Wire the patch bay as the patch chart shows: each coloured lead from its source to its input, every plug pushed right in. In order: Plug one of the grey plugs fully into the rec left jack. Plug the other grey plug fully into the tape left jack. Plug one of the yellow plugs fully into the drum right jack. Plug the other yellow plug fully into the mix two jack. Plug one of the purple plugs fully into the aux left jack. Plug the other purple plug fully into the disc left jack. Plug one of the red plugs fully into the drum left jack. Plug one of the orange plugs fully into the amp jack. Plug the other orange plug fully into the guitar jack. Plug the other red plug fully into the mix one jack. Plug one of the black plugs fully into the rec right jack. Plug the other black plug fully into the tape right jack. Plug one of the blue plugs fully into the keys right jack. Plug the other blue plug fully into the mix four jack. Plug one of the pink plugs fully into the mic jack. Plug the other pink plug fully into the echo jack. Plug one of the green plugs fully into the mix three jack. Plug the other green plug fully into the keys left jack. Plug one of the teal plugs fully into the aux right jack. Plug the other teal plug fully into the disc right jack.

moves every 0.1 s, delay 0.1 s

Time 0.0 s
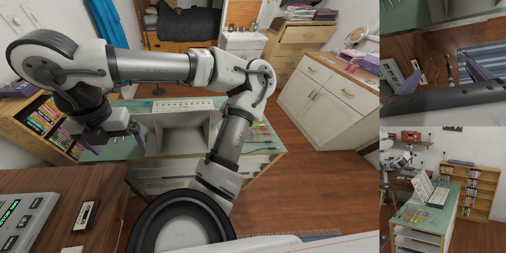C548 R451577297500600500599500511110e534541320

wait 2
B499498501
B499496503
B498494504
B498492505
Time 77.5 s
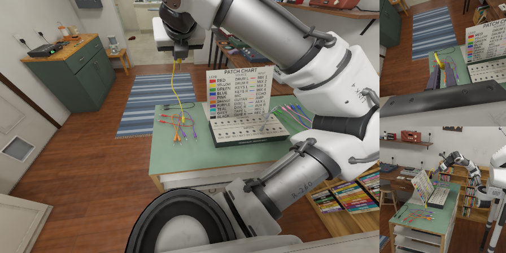C548 R490538357491570571599500512013e569540285

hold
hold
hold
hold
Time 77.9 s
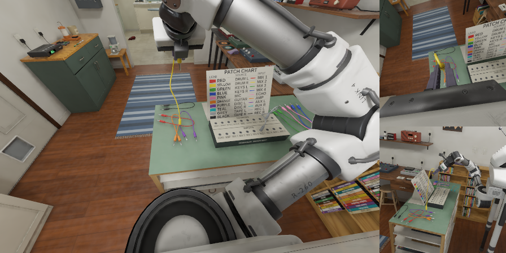C548 R490538357491570571599500512013e569540285

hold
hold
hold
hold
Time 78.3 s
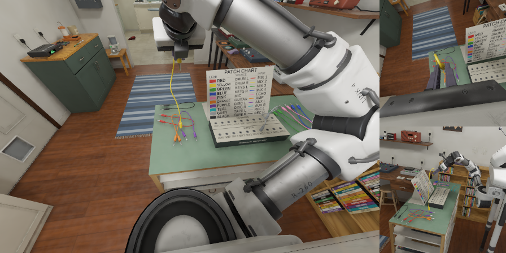C548 R490538357491570571599500512013e569540285

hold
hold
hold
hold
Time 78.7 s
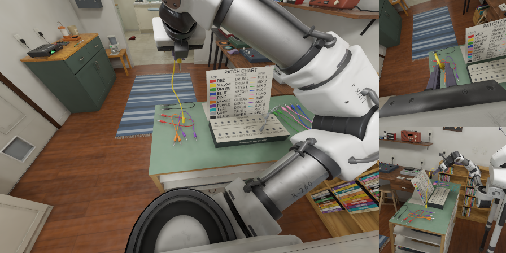C548 R490538357491570571599500512013e569540285

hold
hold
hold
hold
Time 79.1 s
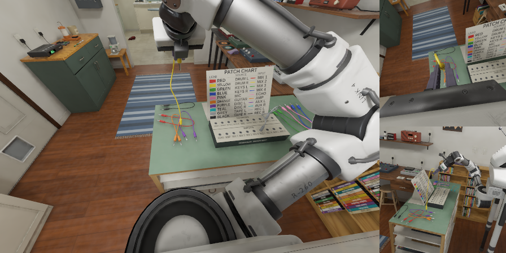C548 R490538357491570571599500512013e569540285

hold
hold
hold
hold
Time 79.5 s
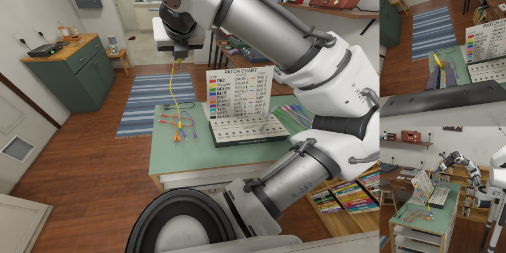C548 R490538357491570571599500512013e569540285

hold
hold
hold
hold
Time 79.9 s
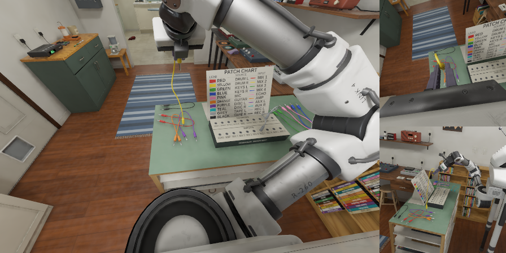C548 R490538357491570571599500512013e569540285

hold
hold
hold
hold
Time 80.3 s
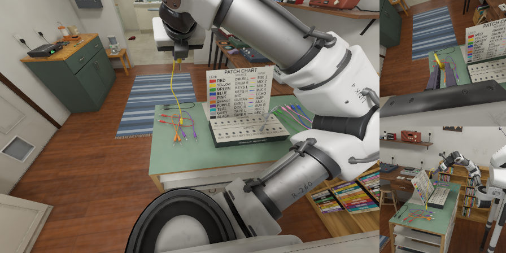C548 R490538357491570571599500512013e569540285

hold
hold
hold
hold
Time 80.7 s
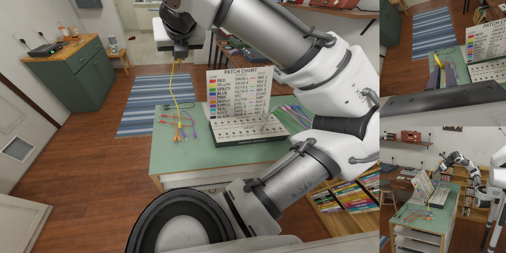C548 R490538357491570571599500512013e569540285

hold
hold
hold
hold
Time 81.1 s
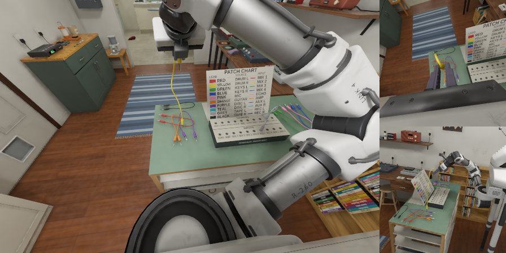C548 R490538357491570571599500512013e569540285

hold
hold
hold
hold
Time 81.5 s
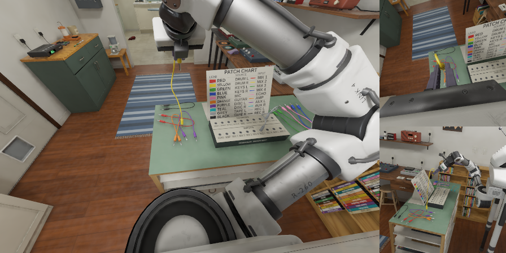C548 R490538357491570571599500512013e569540285

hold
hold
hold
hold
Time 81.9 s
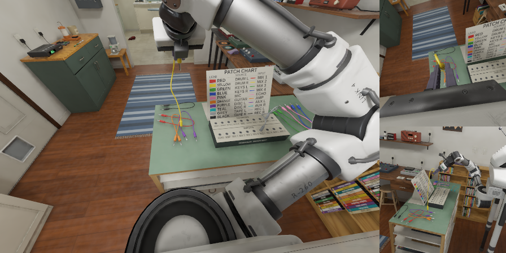C548 R490538357491570571599500512013e569540285

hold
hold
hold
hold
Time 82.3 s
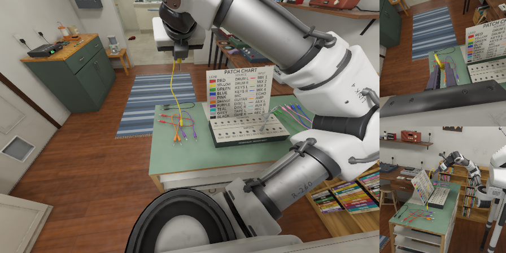C548 R490538357491570571599500512013e569540285

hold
R505504492
R512508483499500500500
R522510468497500500500
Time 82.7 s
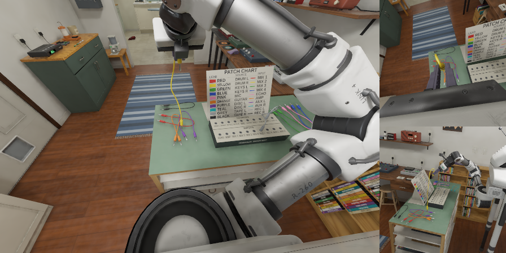C548 R491539356491570571599500512013e569541284

R529510456496500500500e521520469
R533508450496500500500e521521462
R532505451496500499500e519516455
R525503461497500499500e512507456
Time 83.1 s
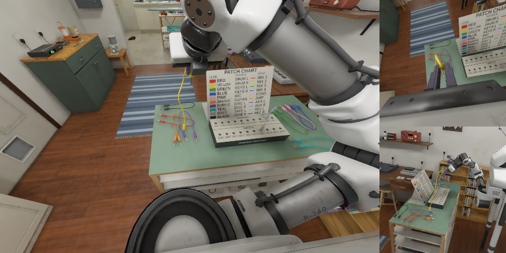C548 R504543337491573568599501513013e579551267

R517502473497500499500e507503467
R509501487
R503500496
hold
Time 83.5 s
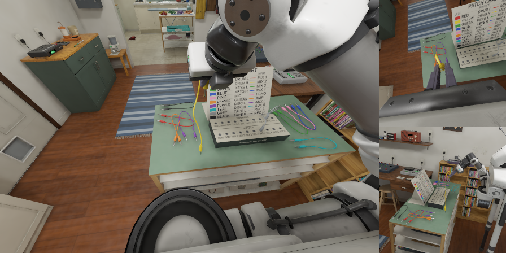C548 R510543327492575566599500513013e581552258

hold
R500500500
hold
hold
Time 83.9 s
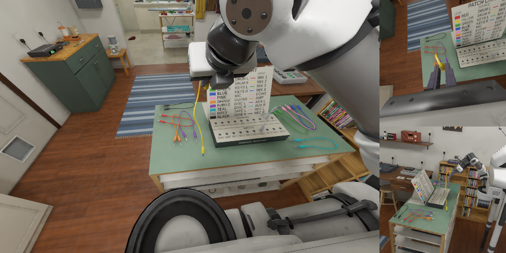C548 R510543327492575566599500513013e581552258

hold
hold
B500501500
B500507500
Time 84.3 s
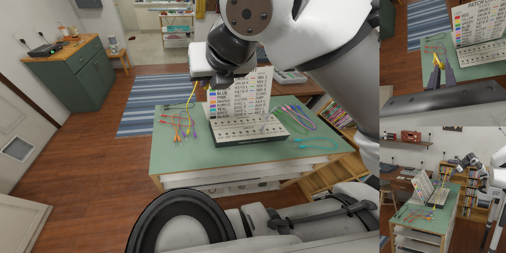C548 R510543327492575566599500513013e581552258

B500516500
B501526500
B501532500
B501535500
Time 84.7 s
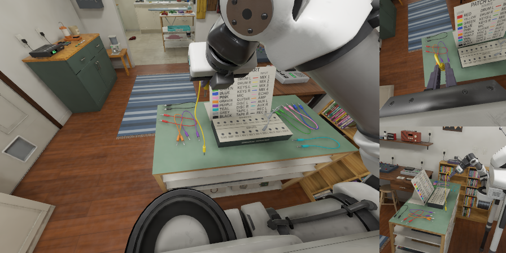C548 R510543327492575566599500513013e581552258

B500535500
B500532500
B500526500
B501517500
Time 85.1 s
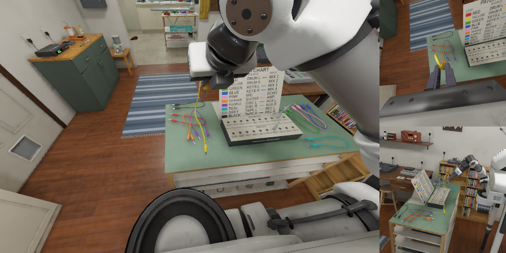C548 R510543327492575566599500513013e582552258

B501508500
hold
hold
hold
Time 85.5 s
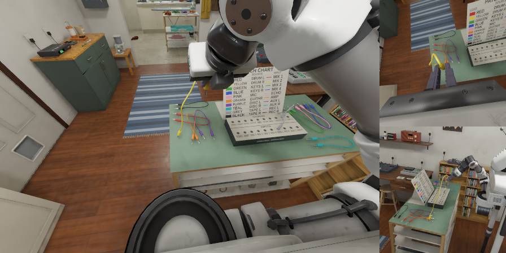C548 R510543327492575566599500513013e582552258

hold
hold
hold
hold
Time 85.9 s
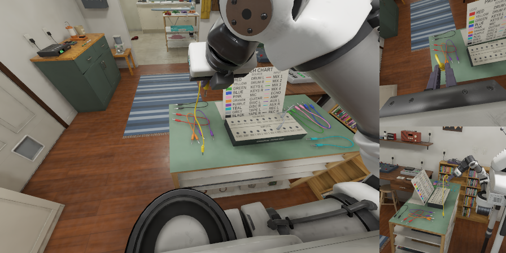C548 R510543327492575566599500513013e581552258

hold
hold
hold
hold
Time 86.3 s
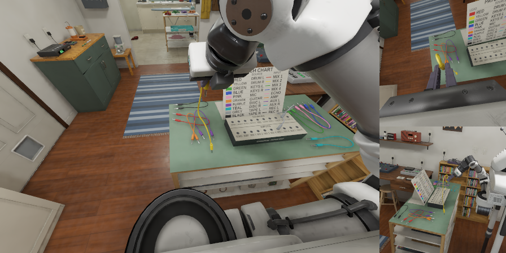C548 R510543327492575566599500513013e581552258

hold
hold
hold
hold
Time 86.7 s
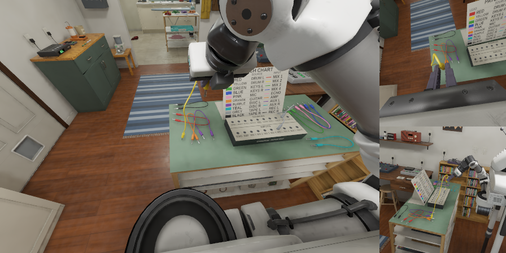C548 R510543327492575566599500513013e581552258

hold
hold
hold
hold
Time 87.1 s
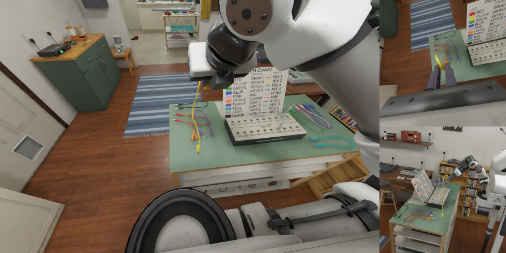C548 R510543327492575566599500513013e581552258

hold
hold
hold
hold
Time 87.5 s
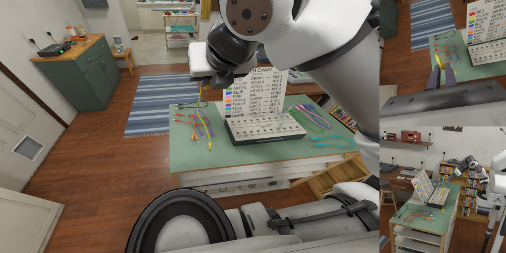C548 R510543327492575566599500513013e581552258

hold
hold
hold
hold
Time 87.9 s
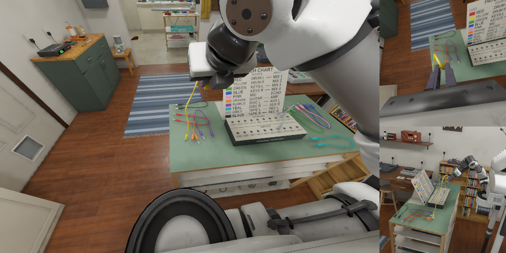C548 R510543327492575566599500513013e581552258

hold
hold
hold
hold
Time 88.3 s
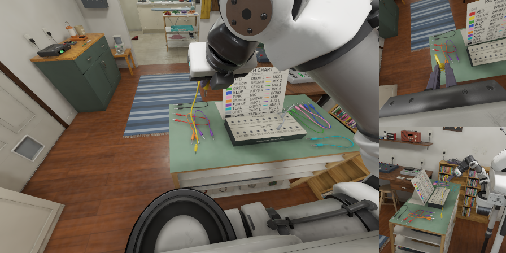C548 R510543327492575566599500513013e581552258

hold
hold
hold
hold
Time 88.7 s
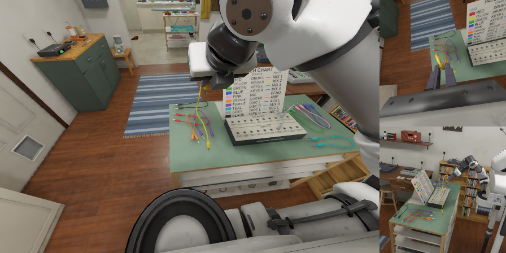C548 R510543327492575566599500513013e581552258

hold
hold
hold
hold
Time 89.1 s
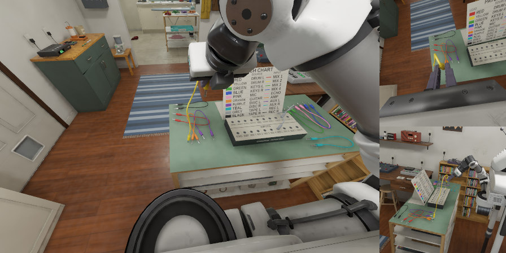C548 R510543327492575566599500513013e581552258

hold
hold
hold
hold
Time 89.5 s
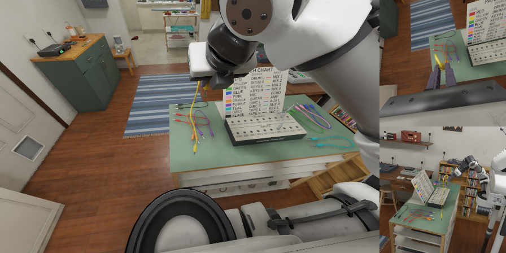C548 R510543327492575566599500513013e581552258

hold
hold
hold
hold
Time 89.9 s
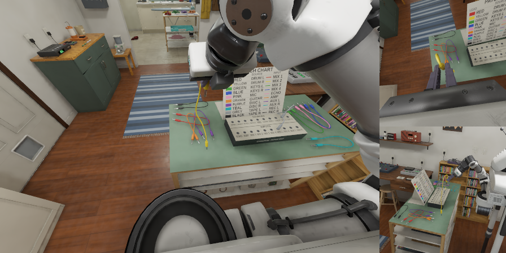C548 R510543327492575566599500513013e581552258

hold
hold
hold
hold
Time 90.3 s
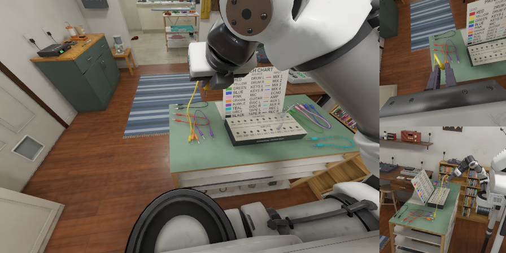C548 R510543327492575566599500513013e581552258

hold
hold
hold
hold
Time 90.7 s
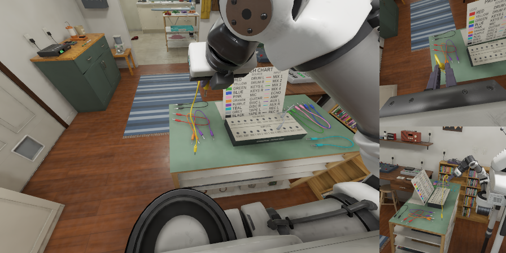C548 R510543327492575566599500513013e581552258

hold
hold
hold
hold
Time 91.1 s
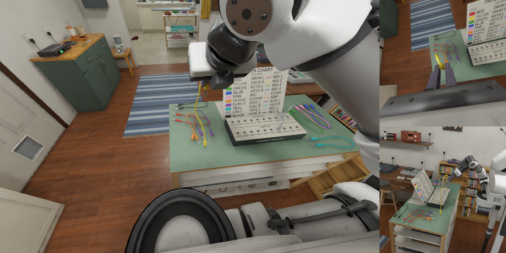C548 R510543327492575566599500513013e581552258

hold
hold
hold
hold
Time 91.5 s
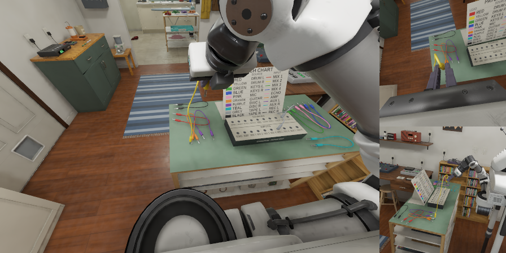C548 R510543327492575566599500513013e581552258

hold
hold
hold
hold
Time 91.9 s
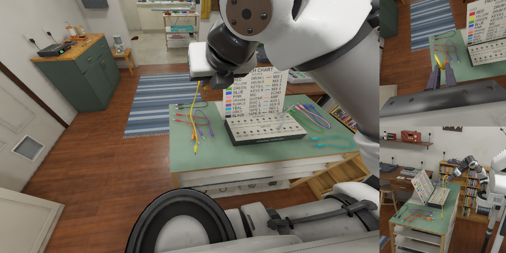C548 R510543327492575566599500513013e581552258

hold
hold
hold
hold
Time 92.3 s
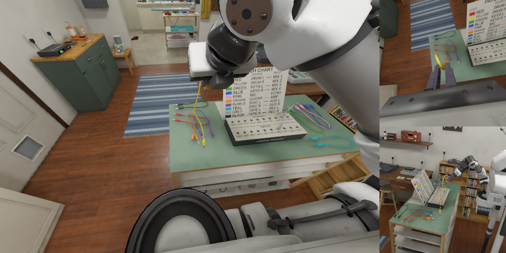C548 R510543327492575566599500513013e581552258

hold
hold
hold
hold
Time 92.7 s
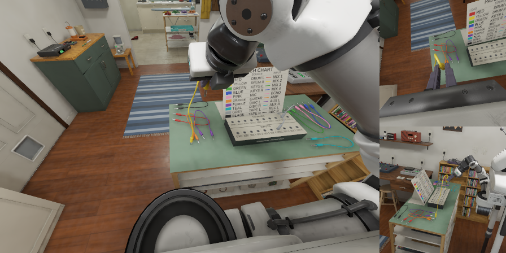C548 R510543327492575566599500513013e581552258

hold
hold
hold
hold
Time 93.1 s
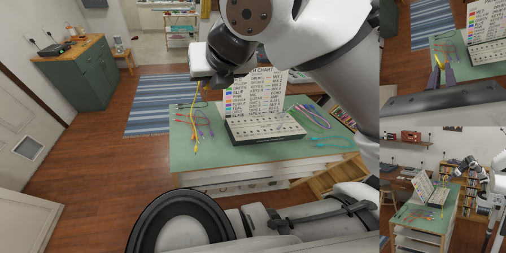C548 R510543327492575566599500513013e581552258

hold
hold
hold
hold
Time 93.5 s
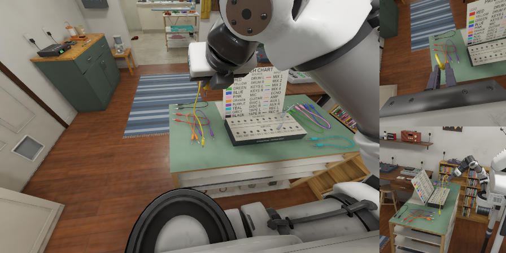C548 R510543327492575566599500513013e581552258

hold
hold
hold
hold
